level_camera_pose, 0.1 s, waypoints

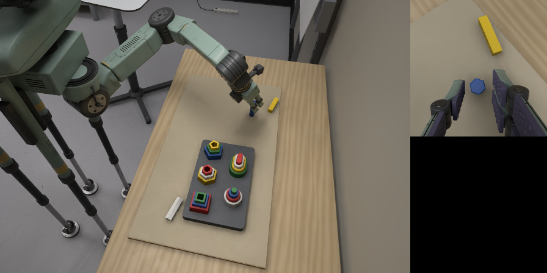R 167 734 726, 38 87 32, 64 0 -77, 32. Base. Camera 820, 0 79 62, 100 0 0
R542683431538587532564500423032 B500500500

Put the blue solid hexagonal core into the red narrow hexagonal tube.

R543682432510599510575500434032 B501500500
